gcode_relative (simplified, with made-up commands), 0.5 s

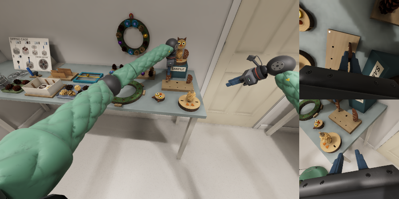R 788 -369 187, 39 55 -74, 82 -57 0, 34. L 994 -15 107, -1 0 -100, 100 2 -1, 7. Base. Camera 148 7 586, 73 11 -67, 15 -99 -1

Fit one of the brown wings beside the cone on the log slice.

T2 G91 G1 X-36.7 Y-18.6 Z15.1 A0.2 B0.0 C-34.7 S0.0
